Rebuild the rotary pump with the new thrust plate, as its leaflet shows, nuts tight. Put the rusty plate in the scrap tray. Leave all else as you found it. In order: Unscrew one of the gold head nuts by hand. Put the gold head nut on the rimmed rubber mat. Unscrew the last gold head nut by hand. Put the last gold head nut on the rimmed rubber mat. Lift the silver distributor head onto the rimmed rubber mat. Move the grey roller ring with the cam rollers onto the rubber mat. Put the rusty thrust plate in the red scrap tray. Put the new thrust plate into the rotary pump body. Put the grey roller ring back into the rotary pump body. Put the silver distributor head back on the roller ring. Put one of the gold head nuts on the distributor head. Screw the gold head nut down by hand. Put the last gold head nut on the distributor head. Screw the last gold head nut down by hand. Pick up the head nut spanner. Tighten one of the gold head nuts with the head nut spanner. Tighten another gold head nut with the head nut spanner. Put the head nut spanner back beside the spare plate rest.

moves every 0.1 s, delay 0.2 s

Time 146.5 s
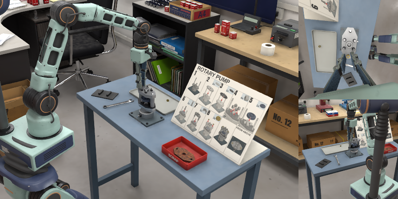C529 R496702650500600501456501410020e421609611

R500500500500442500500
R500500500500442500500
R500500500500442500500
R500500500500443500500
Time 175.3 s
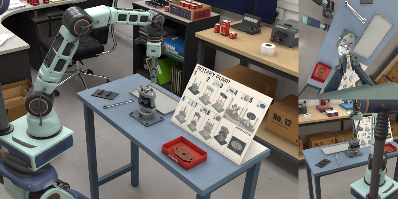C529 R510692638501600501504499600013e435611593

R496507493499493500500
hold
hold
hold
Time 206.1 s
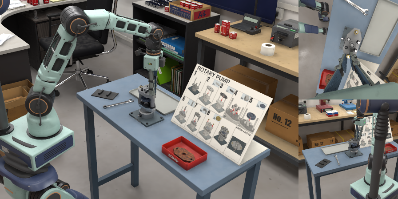C529 R510702632501600501544499590013e434610592

R500500500499555500500
R500500500499555501500
R500500500500556501500
R499500500500556500500
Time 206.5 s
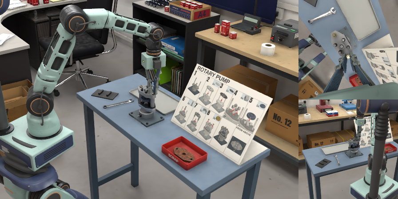C529 R510702632501600501596499527013e433610595

R499500500499555500500
R500500500500556501500
R500500499500556501500
R500500500500556500500
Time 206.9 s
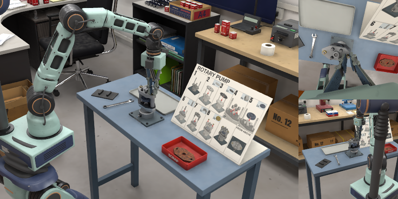C529 R510702632501600500584500445013e431610599

R499500500499555500500
R499500500500556501500
R500500500500555501500e499500503
R500500500500556500500
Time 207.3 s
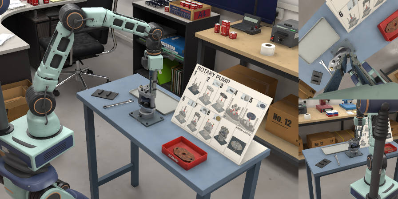C529 R510703632501600500514500401013e430610602

R500499500500556500500
R500499500500555500500
R500499500500556500500
R500499500499556500500
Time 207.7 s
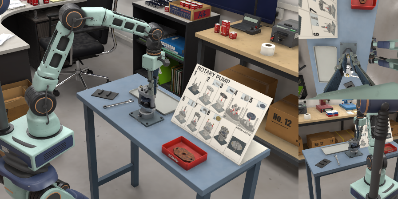C529 R510703632500600501435501424013e430610604

R500499500499555501500
R500499500500555500500
R500499500500556500500
R500499500500555500500
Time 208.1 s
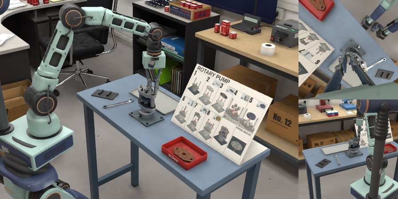C529 R510703632500600500400500499013e429611608

R500499500500556500500
R500499500499553500500
R500500500499533500500
hold
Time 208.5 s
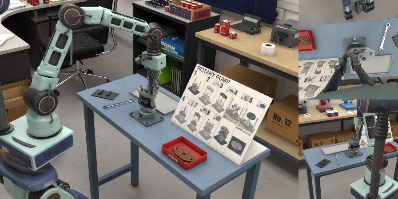C529 R510702632500600501433499574015e428611611

hold
R500500500500500500500
R500500500500500500510
R500500500500500500506
hold
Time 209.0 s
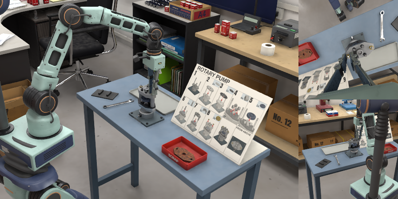C529 R510702633500600501448500585014e427611613

hold
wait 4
R500501500
hold
hold
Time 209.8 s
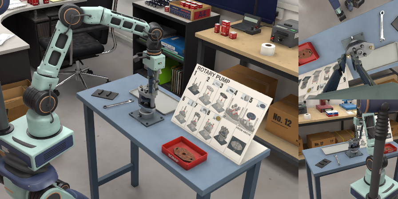C529 R510702633500600501448500585020e427611613

hold
R500490500
R499480501500497500500
R494472505500484500500
R489471510500469500510
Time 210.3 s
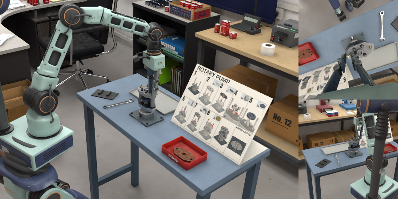C529 R510701633500600501448500585020e427611612

R485480515500457500500
R482493517500449500500
R481500518500446500500
R480501518500445500500
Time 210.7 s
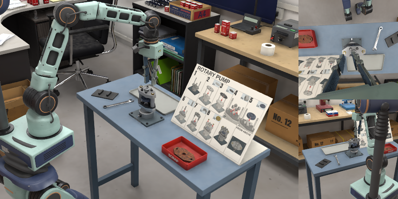C529 R505690636500600501417500556030e423609609

R480500518500445501500
R481500518500446501500
R481500518500445500500
R481500518500445500500
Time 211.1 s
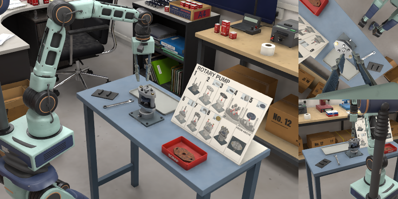C529 R497690645500600500403500476030e419607607

R481500518501446501500
R481501517500446501500
R482502516500445500500
R483504516500445500500
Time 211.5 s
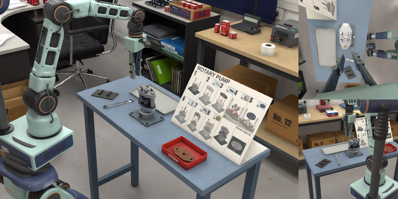C529 R489690653500600500452501412030e416605605

R485508514500445500500
R487512512500446500500
R489516510501445501500
R490520508500445501500
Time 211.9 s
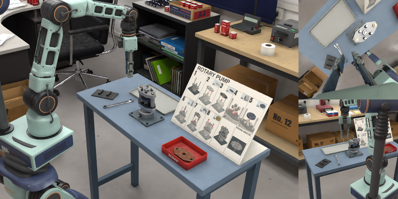C529 R481692660501600500534500406030e415605605

R492522507500446500500
R492523507501445500500
R493522507501445500500
R493522507500445500500
